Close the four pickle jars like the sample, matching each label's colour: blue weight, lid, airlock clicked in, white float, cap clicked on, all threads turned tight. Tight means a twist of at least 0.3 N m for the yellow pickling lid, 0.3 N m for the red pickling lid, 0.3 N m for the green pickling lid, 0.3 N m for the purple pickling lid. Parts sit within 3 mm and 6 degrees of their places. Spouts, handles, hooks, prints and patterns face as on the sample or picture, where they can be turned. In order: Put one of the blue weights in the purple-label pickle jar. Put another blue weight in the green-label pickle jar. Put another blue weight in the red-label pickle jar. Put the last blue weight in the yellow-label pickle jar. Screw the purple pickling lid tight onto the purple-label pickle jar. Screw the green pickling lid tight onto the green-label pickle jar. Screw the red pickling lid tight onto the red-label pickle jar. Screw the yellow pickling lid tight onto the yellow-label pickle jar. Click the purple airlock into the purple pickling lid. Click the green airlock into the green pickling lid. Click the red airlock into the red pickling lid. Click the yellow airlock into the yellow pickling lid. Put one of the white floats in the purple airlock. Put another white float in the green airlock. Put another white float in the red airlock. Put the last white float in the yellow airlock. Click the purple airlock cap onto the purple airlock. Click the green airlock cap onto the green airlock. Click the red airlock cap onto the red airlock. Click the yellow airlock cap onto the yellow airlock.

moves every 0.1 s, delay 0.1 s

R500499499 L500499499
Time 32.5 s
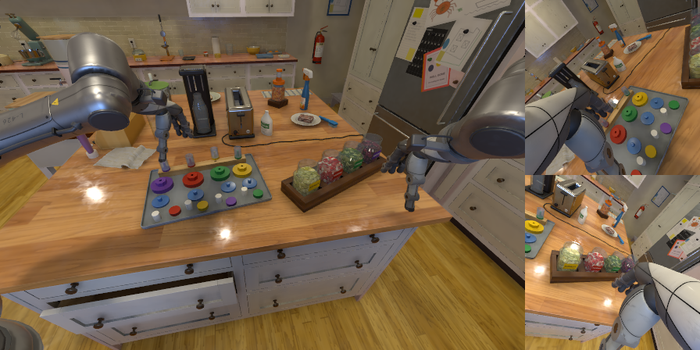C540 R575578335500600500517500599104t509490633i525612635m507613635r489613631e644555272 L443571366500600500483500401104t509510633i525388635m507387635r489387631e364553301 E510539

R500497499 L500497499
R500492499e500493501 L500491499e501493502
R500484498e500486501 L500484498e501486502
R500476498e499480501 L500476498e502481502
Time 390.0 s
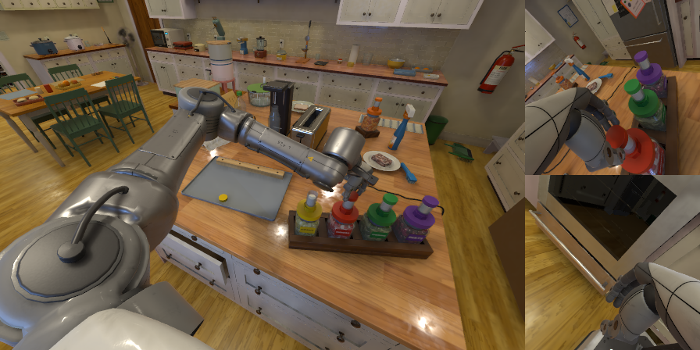C540 R555784167500600500478500403030t515528634i525574635m506574635r489574631e568650187 L569615362500600500421500439036t514477634i526424636m507424635r489454560e462552365 E535540

Lt499504500i500496500m500496500
L500498499t500502500r500501501
L499491499r500502505
L499484499t500499500r500501507
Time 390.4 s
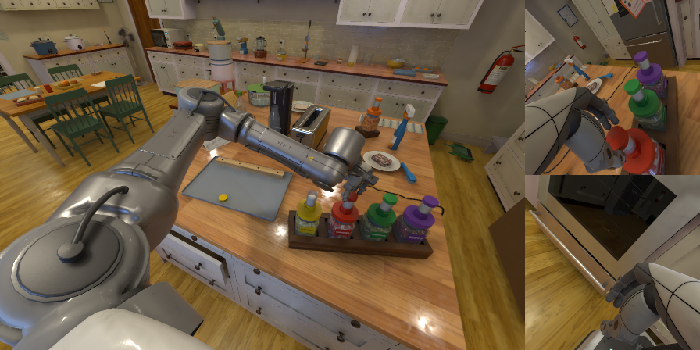C540 R555784167500600500478500403030t515528634i525574635m506574635r489574631e568650187 L569615362500600500421500439043t514480634i526420636m507420635r489454560e462552365 E535540

L499486499r500500507
Li499500500r500501506e501493500
hold
Lr500501503
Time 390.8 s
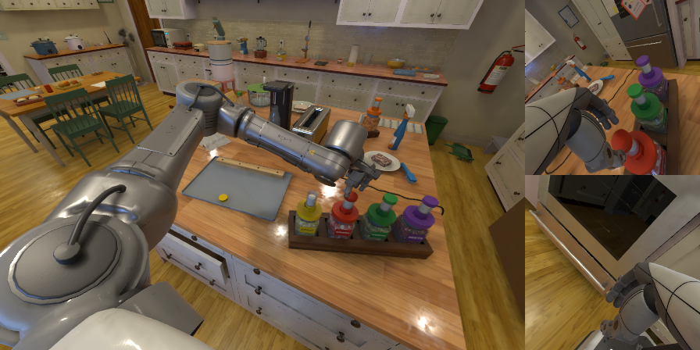C540 R555784167500600500478500403030t515528634i525574635m506574635r489574631e568650188 L569611362500600500421500439043t514479634i526420636m507420635r489456569e462549365 E535540

Lt500498500i500502500m500502500
Lt501495500i500506500m500506500
Lt501492500i500509500m500509500
Lt502490500i500511500m500510500
Lt502490501i500506500m500511500
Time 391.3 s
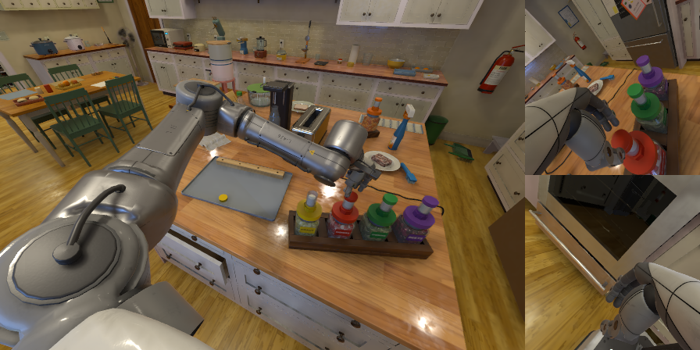C540 R555784167500600500478500403030t515528634i525574635m506574635r489574631e568650188 L569611362500600500421500439033t514475634i525426636m507425636r489456571e462548365 E535540

Lt501492501i500506500m500506500
Lt500497500i500504500m500504500
Lt500498499i500502499m500502499
Li500502500m500501500
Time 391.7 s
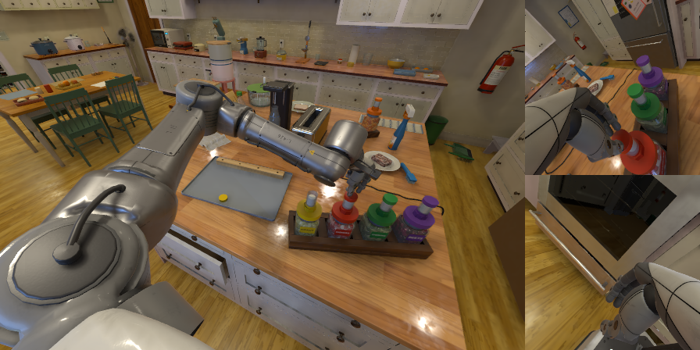C540 R555784167500600500478500403030t515528634i525574635m506574635r489574631e568650188 L569611362500600500421500439014t516465635i525434636m507435636r489456571e462548365 E535540

L500503499t500499500i500501500
L500507500
L500510500
L499510500
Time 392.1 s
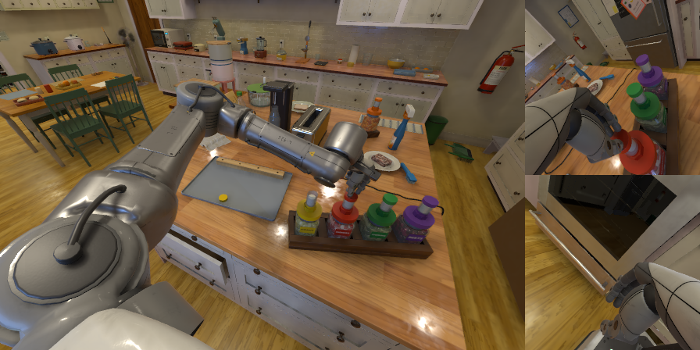C540 R555784168500600500478500403030t515528634i525574635m506574635r489574631e568650188 L569613363500600500421500439012t516464634i525436636m507436636r489456571e462549365 E535540

L499512499t500499500
L499515500499500501500t500499500
L499516500
hold
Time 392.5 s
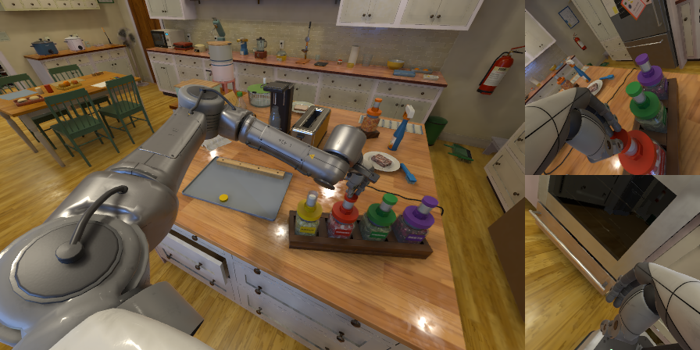C540 R556784168500600501478501402030t515528634i525574635m506574635r489574631e569650189 L570613363501600500421501439012t516463634i525436636m507436635r489456571e463551366 E535540

hold
L499507500500501501500t500503500i501495500m500496500
L499497500500502501500t499507500i501491500m500491500
L498486500t498513500i501486500m500486500
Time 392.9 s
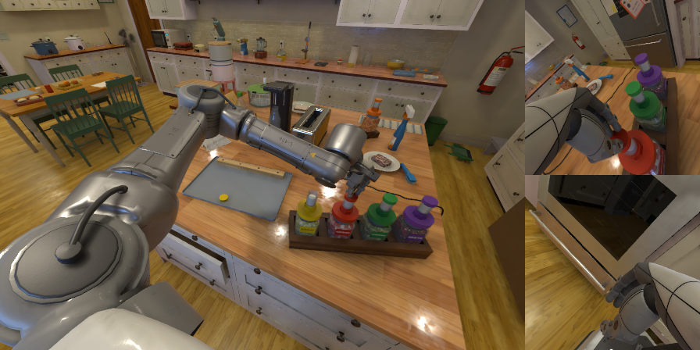C540 R555784168500600501478500403030t515528634i525574635m506574635r489574631e568650189 L570613363500600500420499440013t516464634i525435635m507434635r489456571e463550366 E535540

L493476501500499499500t497516500i500484500m500487500
L477474506500494499500t498512500m500490500e481481499
L459481513500488500500m500494500e467483499
L446489520500484500500t500502500e457489497
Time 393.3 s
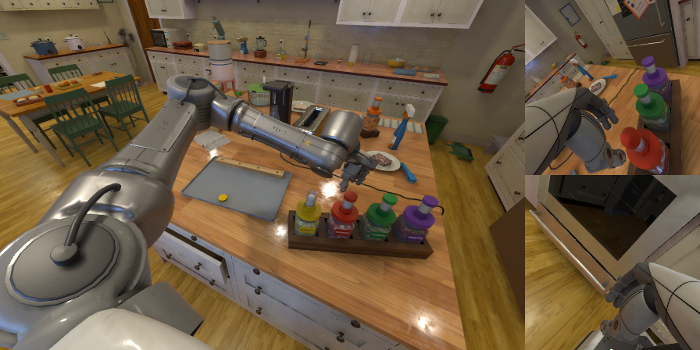C540 R555784167500600500478500402030t515528634i525574635m506574635r489574631e568650187 L564605365500600500423500436046t514480634i526418635m507419635r489456571e458545365 E535540

L440497524500483500500m500499500e451495495
L437502526500482501500e450496492
L437503526500482501500e452494489
L438504525500481501500
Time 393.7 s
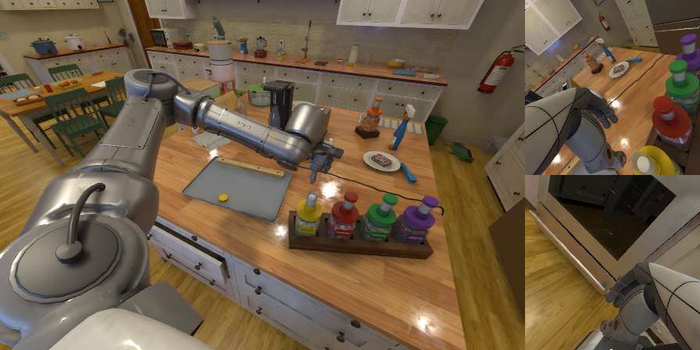C540 R555784167500600500478500403030t515528634i525574635m506574635r489574631e568650188 L540604374500600500441500419048t513481634i526417635m507417635r489456571e439542362 E535540

L438506524500481501500
L439511524500482501500
L439518524500482501500
L442525523500481501500e467502485
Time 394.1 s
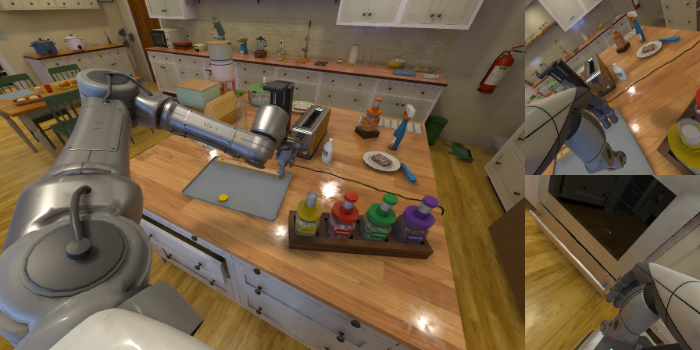C540 R555784168500600500478500403030t515528634i525574635m506574635r489574631e568650188 L515608385500600500464500407048t513481634i526417635m507417635r489456571e419540356 E535540

L445531522500481501500e474504487
L448534521501482500500e477507488
L448536520500482500500e480509489
L448535520500482501500e484509491
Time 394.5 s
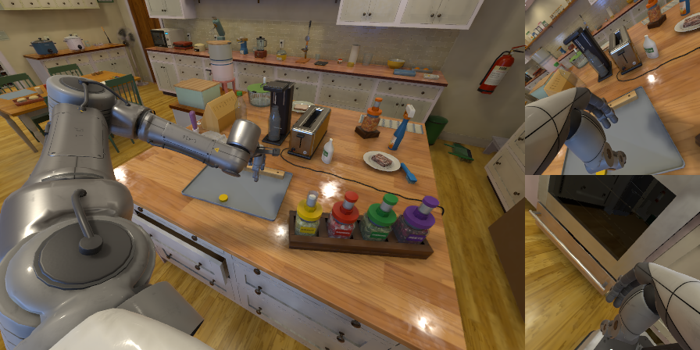C540 R555784168500600500478500403030t515528634i525574635m506574635r489574631e568650188 L492621394501600500490500401048t513481634i526417635m507417635r489456571e407542350 E535540

L448534520500482501500e486509492
L448534520501482501500e488510493
L449534519501482500500e490509494
L455530517501484500500e493509496
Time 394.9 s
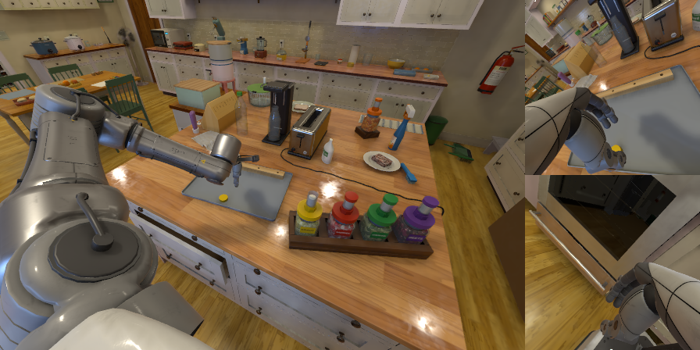C540 R555784168500600500478500403030t515528634i525574635m506574635r489574631e568650188 L471636403500600499515499401048t513481634i526417635m507417635r489456571e401546346 E535540

L461525514501487501500e496508498
L471518511501492501500
L480513507
L490506503
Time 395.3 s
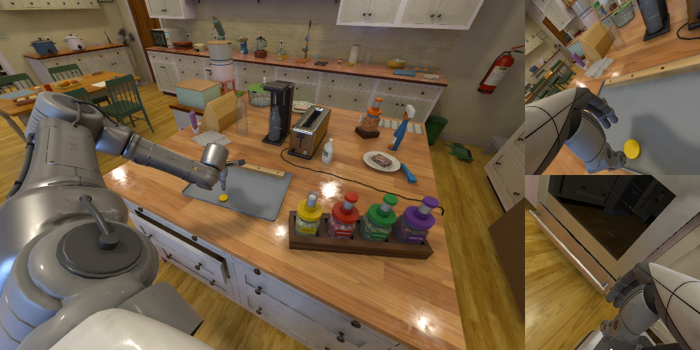C540 R555784168500600500478500403030t515528634i525574635m506574635r489574631e568650188 L456646409500600500530500405048t513481634i526417635m507417635r489456571e399549345 E535540

hold
L500498499500500500500
hold
hold
hold
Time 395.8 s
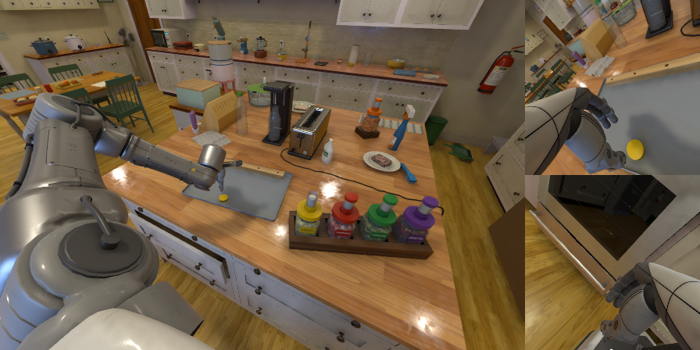C540 R555784168500600500478500403030t515528634i525574635m506574635r489574631e568650188 L454647410500600499531500405048t513481634i526417635m507417635r489456571e398549344 E535540

L500499498
L501499497
hold
hold
hold
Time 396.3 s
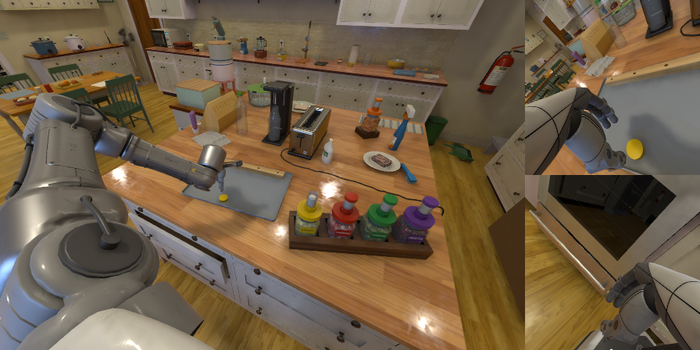C540 R555784168500600500478500402030t515528634i525574635m506574635r489574631e568650188 L455647409500600500530500405048t513481634i526417635m507417635r489456571e398549344 E535540

L500519500500497500500
L500538501501494500500
L500545500501495500500
L500538500501497500500e513524508
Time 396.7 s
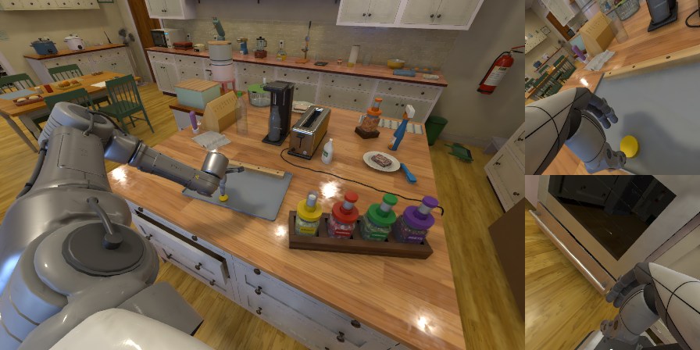C540 R555784168500600500478500403030t515528634i525574635m506574635r489574631e568651189 L455657410500600500535500406048t513481634i526417635m507417635r489456571e400555346 E535540

L500528498e509518505
L501518498e508513504
L500508498500500500500e504508502
hold
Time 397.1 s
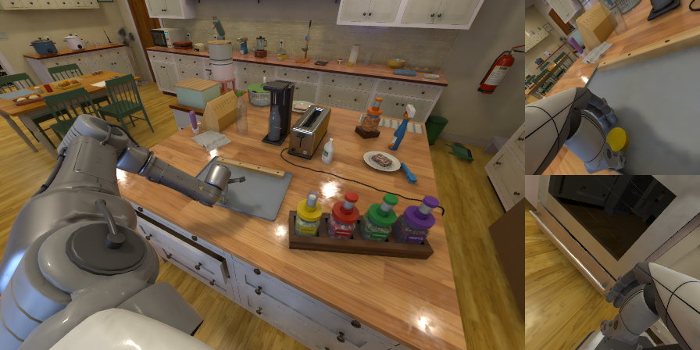C540 R555784167500600500478500402030t515528634i525574635m506574635r489574631e568651188 L454668410500600500537500407048t513481634i526417635m507417635r489456571e404563348 E535540

hold
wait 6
Lt501496500i500503500m500503500
Lt501495500i500504500m500505500
Lt501495500i500504500
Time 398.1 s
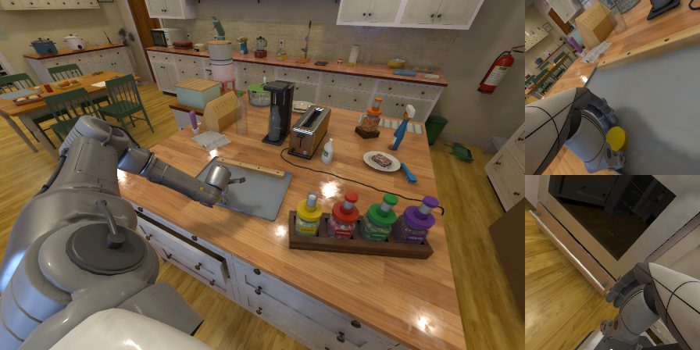C540 R555784167500600500478500402030t515528634i525574635m506574635r489574631e568650188 L454668410500600500537500407045t514479634i526418635m507419635r489456571e404563348 E535540

Lt501496500i500504500m500505500
Lt501496500i500504500m500505500
Lt501496500i500504500m500505500
Lt500501500i500504500m500499500
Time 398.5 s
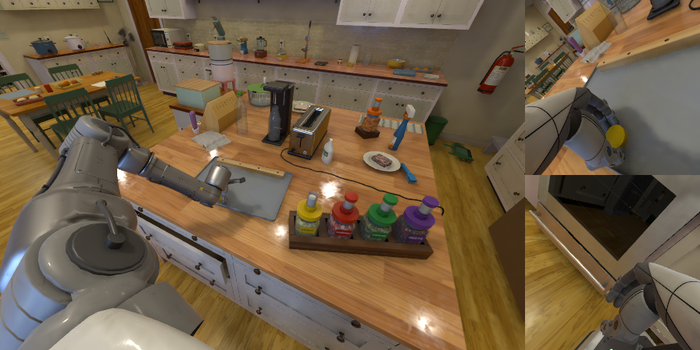C540 R555784167500600500478500403030t515528634i525574635m506574635r489574631e568650188 L454668410500600500537500407036t514476634i526423635m507424635r489456571e404563348 E535540

Lt500498499i500499500m500501499
Lt501490498i499502500m500505499r500500499
Lt502481496i499506499m500509498r500500497
L500493499t502481495i499509498m499510497
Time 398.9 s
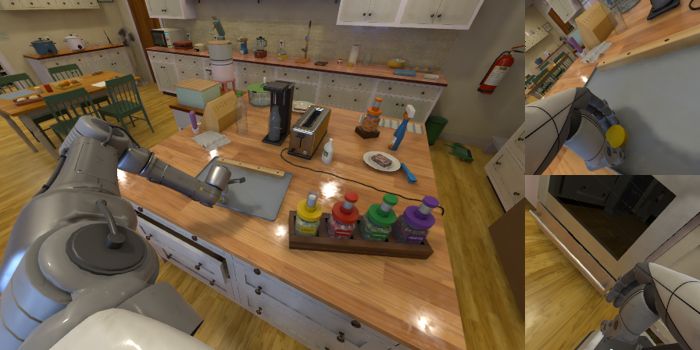C540 R555784167500600500478500402030t515528634i525574635m506574635r489574631e568650188 L454668410500600500537500407034t514474634i526424635m507424635r489456571e404563348 E535540

L500483499t501481496i499509498m499511497r500500497
L504470497500502500500t501481495i499510497m499511496r500500497
L510458493500507500500t501481495m500511496r500500497
L521452488500512500500t501479495m500511496r500500497
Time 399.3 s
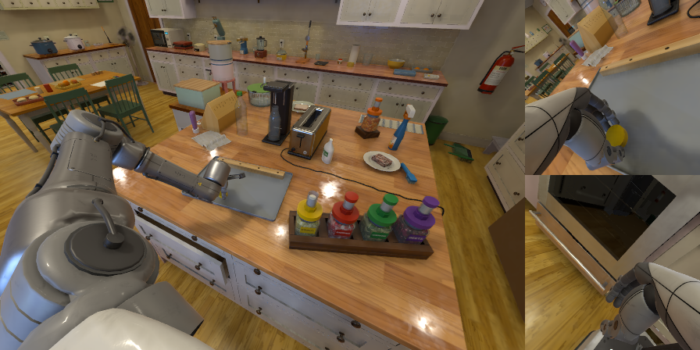C540 R555784167500600500478500402030t515528634i525574635m506574635r489574631e568650188 L455660409500600500535500406033t515474634i526425635m506425635r489456567e403559347 E535540

L534453481500517500500t501479494r500499497
L544456475500519500500t501479494r500499497e502479500
L548458473500520500500t501479494r500499497
L549459473500520500500t501479494
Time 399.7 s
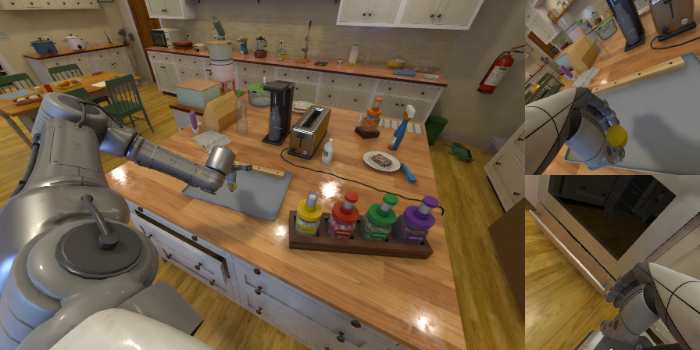C540 R556784168500600500478500403030t515528634i525574635m506574635r489574631e568650188 L470642402500600501512501401032t515474634i526425635m507425635r489455563e400550346 E535540

L549459473499520500500t501479494i498510498r500499498
L548459472499520500500t501479494
L549459472499520500500t501479494m500511496r499498499
L550460472500520500500t501479494e518488510
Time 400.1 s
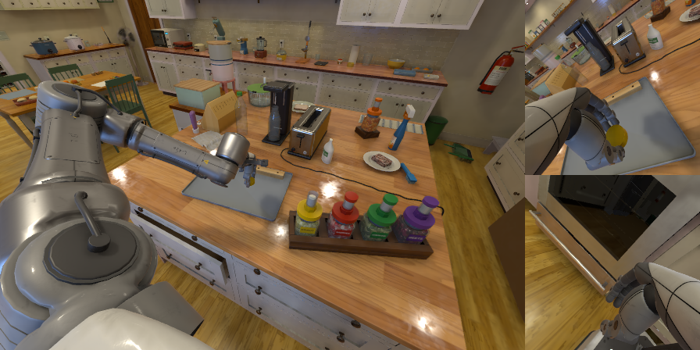C540 R555784168500600500478500402030t515528634i525574635m506574635r489574631e568650188 L489626391500600500484500401032t515473634i525425635m506425635r489454561e403544347 E535540

Re501500500 L550461472500519500500t501479494
L551465471500519499500t501479494
L554470470499520499500t501479494
L556473469499520500500t501479494
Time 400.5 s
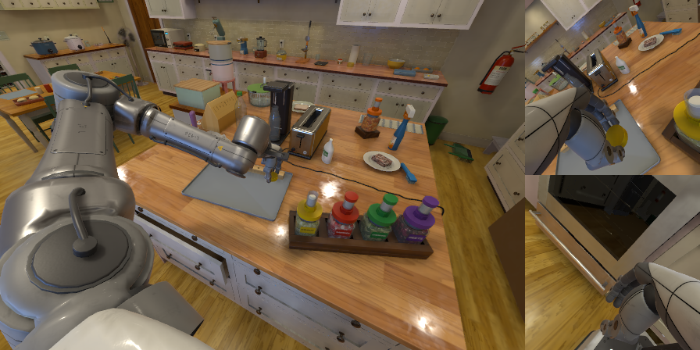C540 R555784168500600500478500403030t515528634i525574635m506574635r489574631e568650188 L510611381500600501458500409032t515474634i525425635m507425635r488453560e410540352 E535540

L556477469500520500500t501479494e539495517
L553481470500518500500t501479494e541493515
L547486473500516499500t501479494
L535494479500511499500t500479494
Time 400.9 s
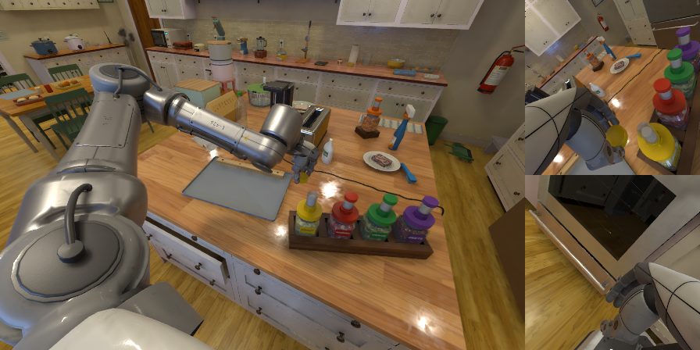C540 R555784168500600500478500403030t515528634i525574635m506574635r489574631e568650188 L532603369499600500435500424032t515474634i525425635m507425635r488453560e425538358 E535540

L520506487t500479494
L508510494t500479494
L501507498t500479494
Lt500479494i499510498
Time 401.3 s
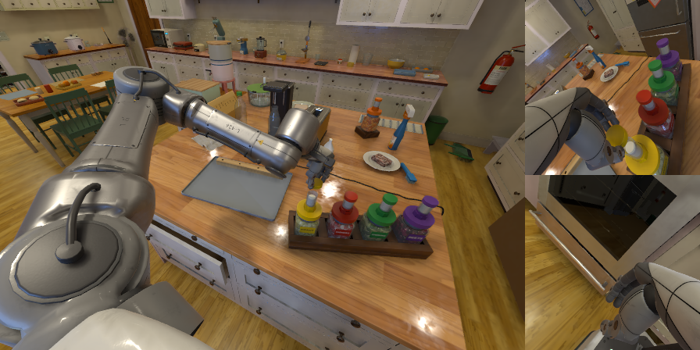C540 R555784167500600500478500403030t515528634i525574635m506574635r489574631e568650188 L540604365500600500430500429032t515474634i525425635m507425635r488453560e434540361 E535540

Lt500479494
L500499498500501500500t500479494
Lt500479494
Lt500479494
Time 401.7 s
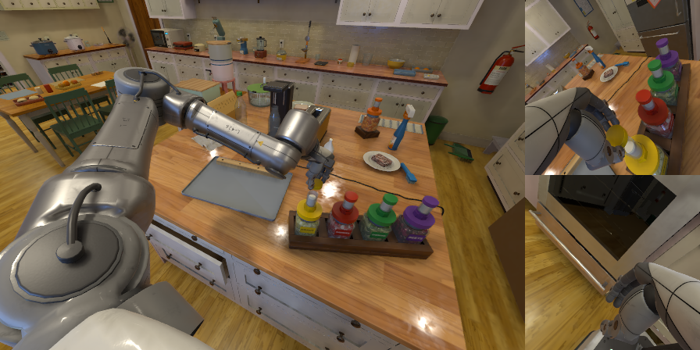C540 R555784168500600500478500403030t515528634i525574635m506574635r489574631e568650188 L540605364500600500429500429032t515474634i526425635m507425635r488453560e434541362 E535540

L498504500498500498500t500479494
L495514502494500494500t500479494
L493519503492499493500t500479494
L495517502495499495500t500479494
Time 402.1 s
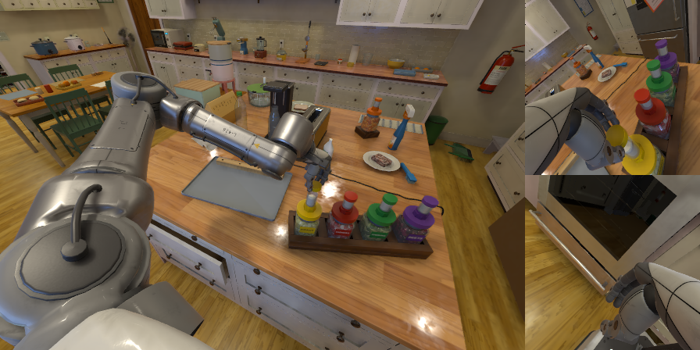C540 R555784168500600500478500403030t515528634i525574635m506574635r489574631e568650188 L539608365505600495429500429032t515474634i526425635m507425635r488453560e431543361 E535540

L498512499t500479494
L500509498t500479494
L502505497t500479494
L503502496501500501500t500479494
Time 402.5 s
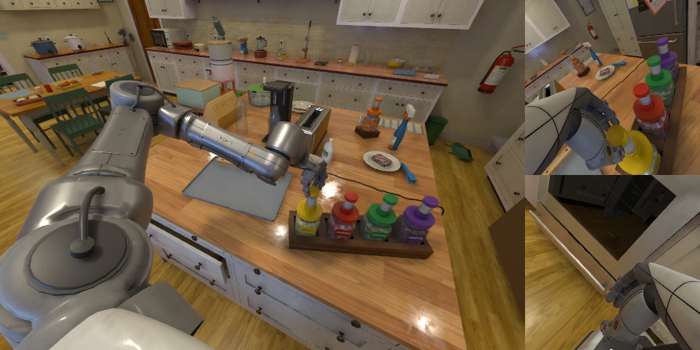C540 R555784167500600500478500403030t515528634i525574635m506574635r489574631e568650188 L539614365508599492430500429032t515474634i526425635m507425635r488453560e429547360 E535540

L502501496503500503500t499479494
L502501497505500504500t499479494
L501502497505500505500t499479494
L501502498504500504500t499479494
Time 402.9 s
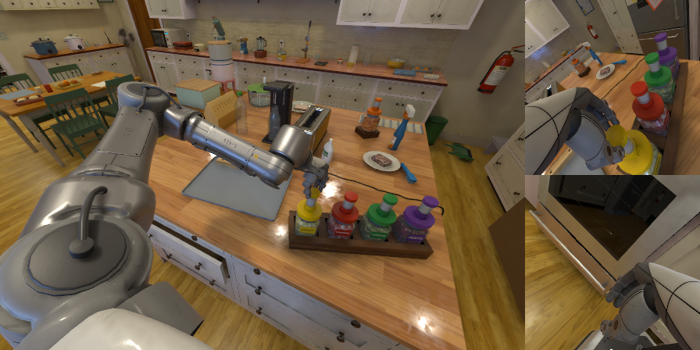C540 R555784168500600500478500403030t515528634i525574635m506574635r489574631e568650188 L539614365504600497430500429032t515474634i526425635m507425635r488453560e432548361 E535540

L500502498503500503500t499479494
Lt499479495
Lt499479495
Lt499479495
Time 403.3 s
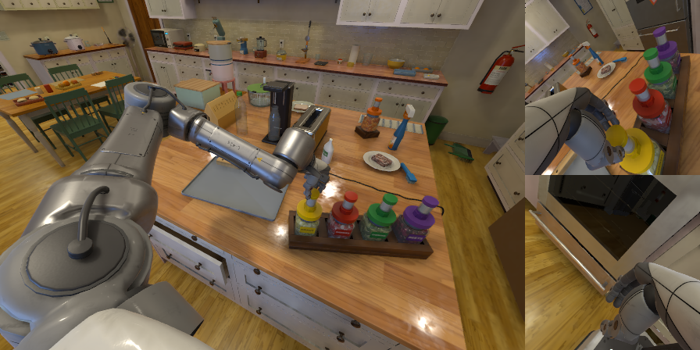C540 R555784168500600500478500403030t515528634i525574635m506574635r489574631e568650188 L539615364500600500430500429032t515474634i526425635m507425635r488453560e434548362 E535540

Lt499479494
Lt499479494
Lt499479494
L500500498t499479494
Lt499479494
Lt499479494
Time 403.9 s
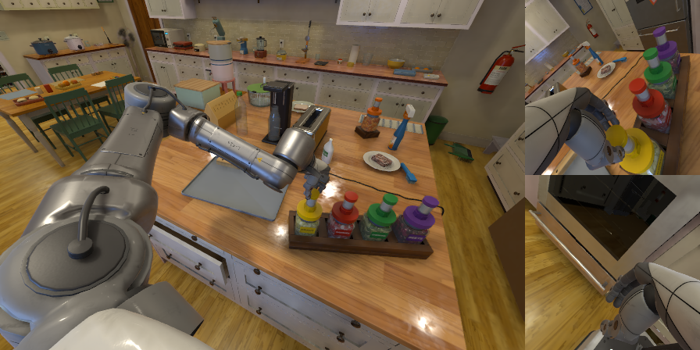C540 R555784167500600500478500403030t515528634i525574635m506574635r489574631e568650188 L539616364500600500430500429032t515474634i526425635m507425635r488453560e434549362 E535540

Lt499479494
Lt499479494
Lt499484496i499507498m500508498
L499499499500501500500t500495499i500503499m500503499
L499499499500502500500t500501500i500499500m500499500
L499499498500502500500
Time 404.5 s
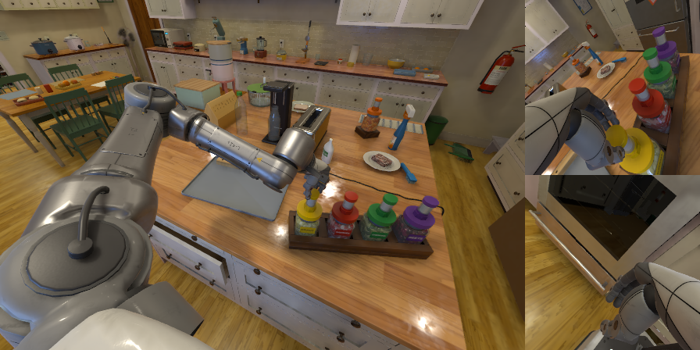C540 R555784167500600500478500403030t515528634i525574635m506574635r489574631e568650188 L539616364500600500429500430034t514475634i526425635m507425635r488453560e434549362 E535540

L500499498i500499500
Lt500501500i500499500m500499500
Lt500503500i500497500m500498500
Lt499504500i500497500m500496500
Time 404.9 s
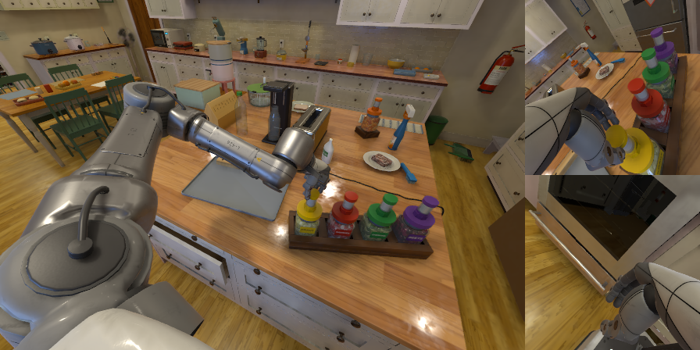C540 R555784167500600500478500403030t515528634i525574635m506574635r489574631e568650188 L539616364500600500428500431037t514476634i526423635m507423635r488453560e434548362 E535540

L499497499m500497500
L499490499m500499500r500501503e502491499
L500484499t500500499r501503506
L500487499t500499500r501503507
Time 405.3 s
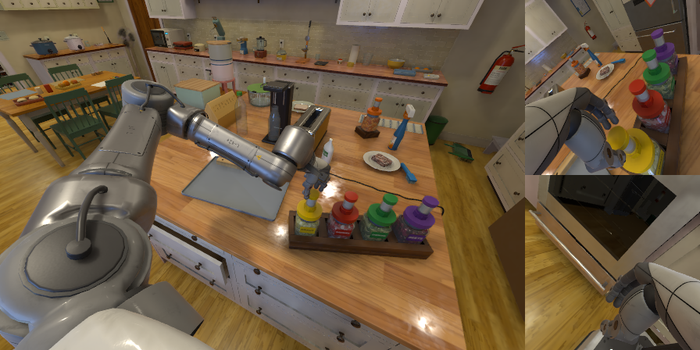C540 R555784167500600500478500403030t515528634i525574635m506574635r489574631e568650188 L539613364500600500428500431043t514479634i526420635m507420635r488454562e434547362 E535540

Lr501502507
Lr500501505
hold
hold
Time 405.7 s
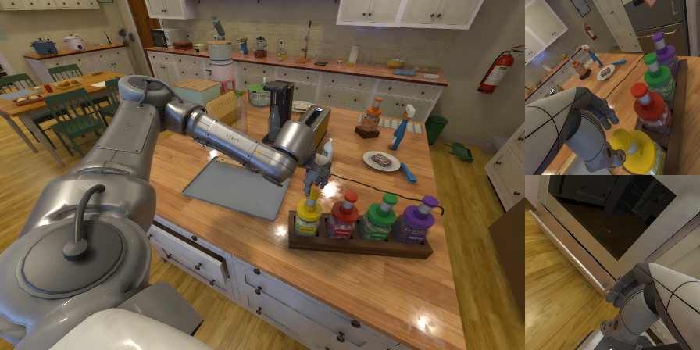C540 R555784168500600500478500403030t515528634i525574635m506574635r489574631e568650188 L539611364500600500428500431042t514479634i526420635m507420635r489457570e434545362 E535540

Lr500500501
Lt501496500i499503500m500503500
Lt501493500i499507500m500507500
Lt502490500i500510500m500510500
Lt502489500i500511500m500511500
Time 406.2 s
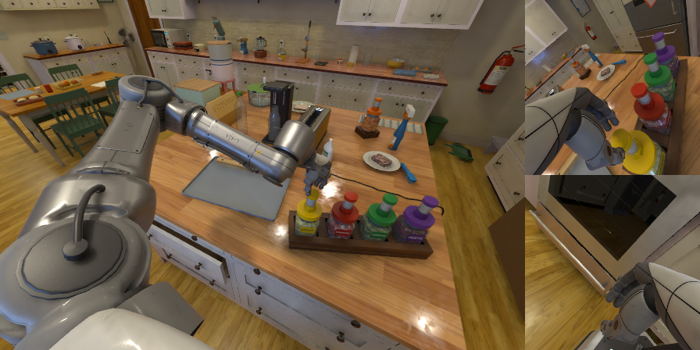C540 R555784168500600500478500403030t515528634i525574635m506574635r489574631e568650188 L539611364500600500428500431033t515474634i525425635m507425635r489457571e434545362 E535540

Lt500498500i500502500m500501500
Lt500494498i499503499m500503499r500500499
Lt500501500i500502500m500502500r500500501
Lt500497500i500504500m500505500r500500501
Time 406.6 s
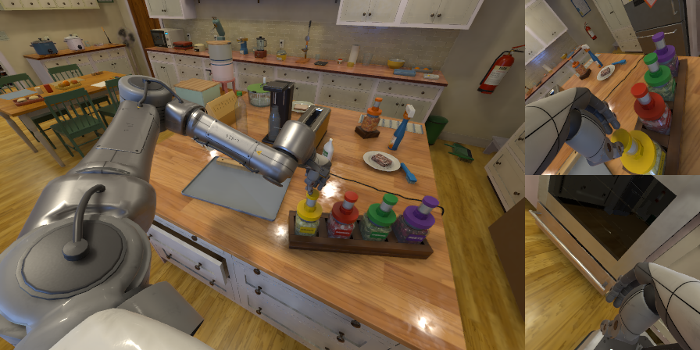C540 R555784167500600500478500403030t515528634i525574635m506574635r489574631e568650188 L539611364500600500428500431019t516466634i525431635m507431635r489457571e434545362 E535540

Li501503501
Li500501500m500501500
Lt500493498i499504499m500504499r500500498
Lt500500501i500501500m500501500r500500499
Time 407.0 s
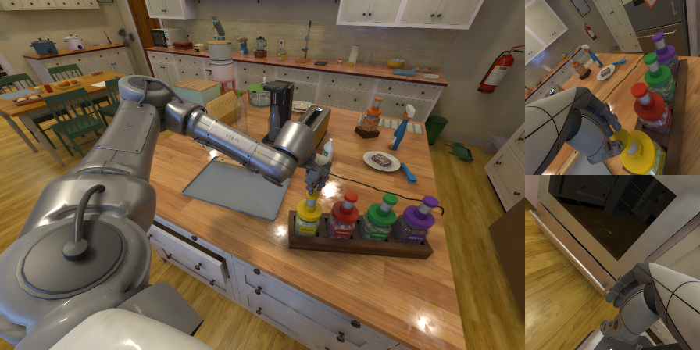C540 R555784167500600500478500403030t515528634i525574635m506574635r489574631e568650188 L539611364500600500428500431014t516465634i526435635m507435635r489457572e434545362 E535540

L500501499t500499500i500501500
L501505500t500492498i500504499m500503499r500500498
L501508500t500498500i500501500m500501500r500500501
L500509499t500502501i500499501m500499501r500500501
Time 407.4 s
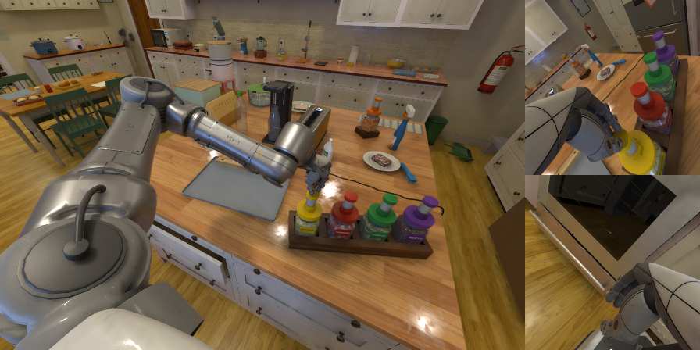C540 R555784168500600500478500403030t515528634i525574635m506574635r489574631e568650188 L540613365500600500428500431005t517459633i525438635m507438634r489457570e434545362 E535540

L499510499i500497501
L499513499t499506501m500497501
L499515499t499507502i501496501
L499515499t499508502i501495501m500497501
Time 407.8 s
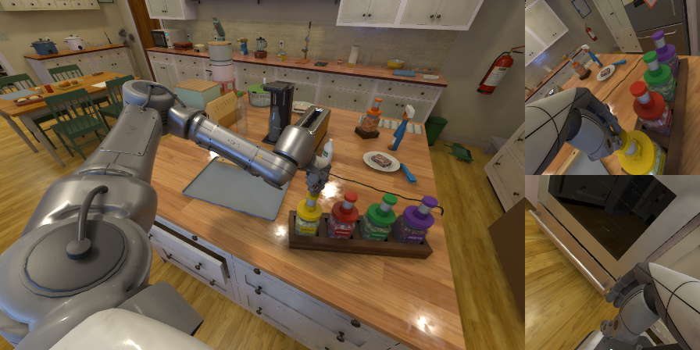C540 R555784168500600501478501402030t515528634i525574635m506574635r489574631e569651189 L540614366501600501428501431004t517458633i525439635m507438634r489457571e435547363 E535540

Lt498509502m500496501
Lt498510503m500496502
Lt498511503i501494502
L499509499t497516503i501489502m500491502
L499500499499502501500t496522503i501484502m500486502
L499490499t495529502i501478502m501481502
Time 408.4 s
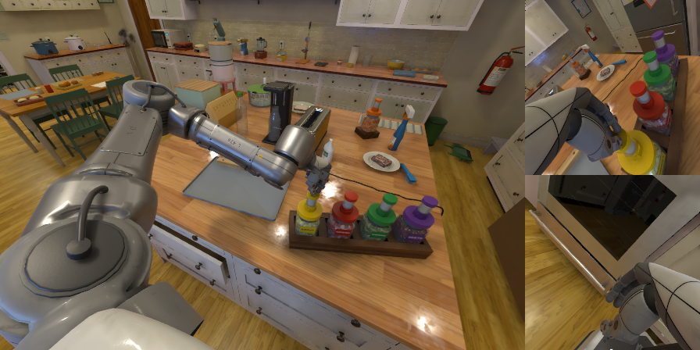C540 R556784168500600501478501403030t515528634i525574635m506574635r489574631e569651189 L540614366501600500428501431005t517458633i525438634m506437634r489457571e435547363 E535540

L499480499t495529500i501480500m501480500
L499467497t499509499i500492499m500488499e500477497
Re499499501 L501456494t500501499i500496499e501470497
L509455487t500499500i499496500m500496500
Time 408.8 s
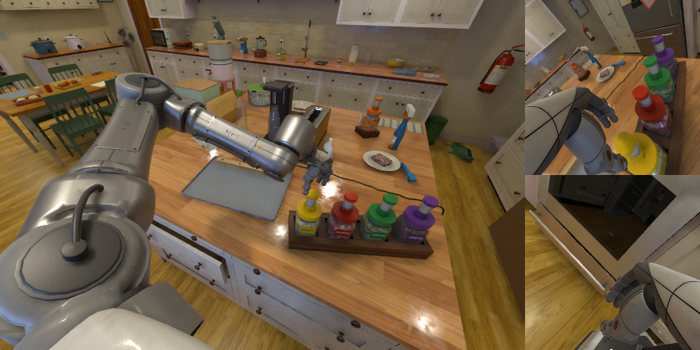C540 R555784167500600500478500403030t515528634i525574635m506574635r489574631e569650187 L540607364500600499427500432059t512489634i526414636m507414635r489457571e433542361 E535540

L520462477t499504500i500492500m500494500
L529475467t499505500i500493500m500494500
L535484460
L536491459e551493504
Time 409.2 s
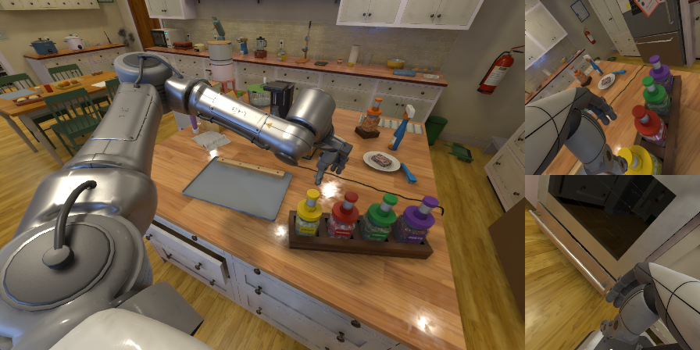C540 R555784168500600500478500403030t515528634i525574635m506574635r489574631e568650188 L547592357500600500427500432066t512490634i526408635m507408635r489457571e441533362 E535540

L534493460
L527494466
L520495474
L515496481
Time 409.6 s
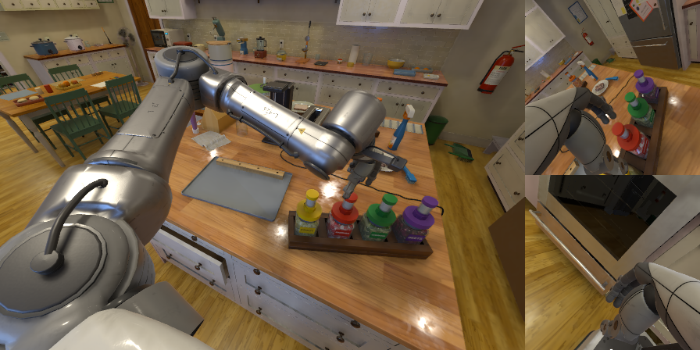C540 R555784168500600500478500402030t515528634i525574635m506574635r489574631e567651189 L560589342500600500427500432069t512491634i526406635m507406635r489457571e460531363 E535540

L512497485
L508498488
hold
L500499498
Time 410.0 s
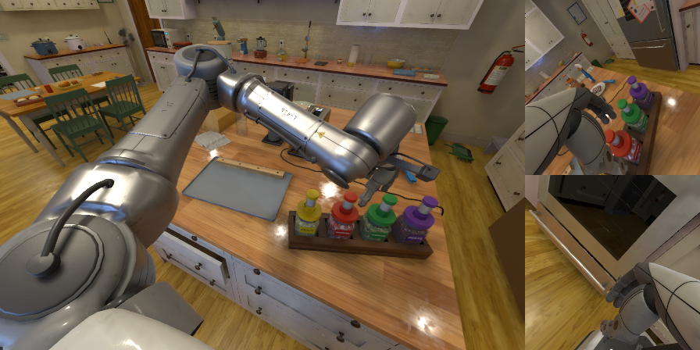C540 R555784168500600500478500402030t515528634i525574635m506574635r489574631e567651189 L566588335500600500427500432069t512491634i526406635m507406635r489457571e469531362 E535540

hold
hold
hold
hold
